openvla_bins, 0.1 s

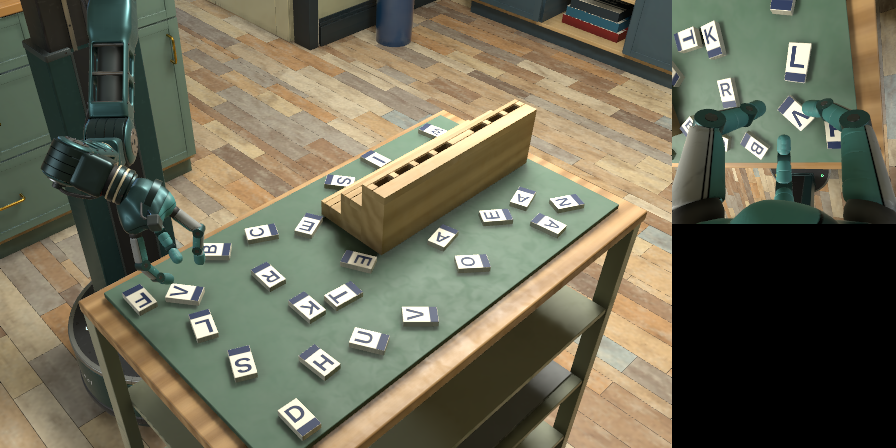R -261 65 1234, 39 79 47, -92 30 25, 50, tips 0 -33 153, 29 17 153, -29 17 153. Base. Camera 1776, 0 -78 -63

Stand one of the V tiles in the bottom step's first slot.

126 130 131 133 133 129 87 128 128 128 128 128 128 128 128 128 128 128 128
